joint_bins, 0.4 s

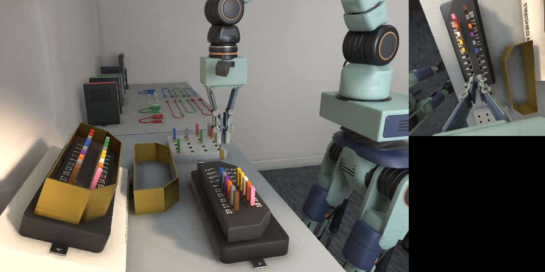R joints -16 26 -3 109 2 45 -78, 482 104 156, 1 0 -100, 100 -1 1, 7. Torso joints 426. Base. Camera 675 810 394, -20 -93 -31, -98 21 -1

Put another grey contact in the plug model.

107 136 133 127 125 121 155 0 128 128 128 128
